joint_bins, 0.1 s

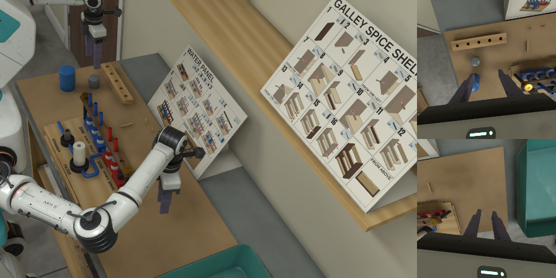R joints 114 62 -97 94 -78 103 -131, 456 -366 204, 0 -1 -100, -28 -96 0, 32. L joints 113 52 -104 81 104 -97 28, 513 350 188, -1 -1 -100, 0 -100 1, 70. Torso joints 367. Base. Camera -77 -1211 1452, 44 57 -69, 87 -48 15

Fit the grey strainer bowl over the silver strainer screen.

128 128 128 128 128 128 128 63 121 129 127 121 124 134 120 139 128 128 128 128
